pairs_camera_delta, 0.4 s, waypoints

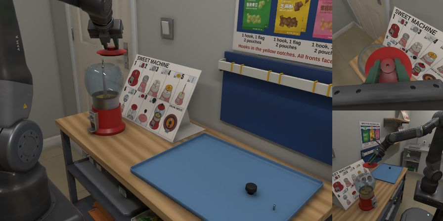R -202 -239 1127, 3 40 92, 100 1 -3, 31. Base. Camera 560, 0 -93 -37

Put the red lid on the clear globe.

position x=-47 y=+4 z=+61 rotation rx=+0.1 ry=-4.7 rz=-1.7 grip=-30 | base forward=+0 left=+0 turn_left=+0.0
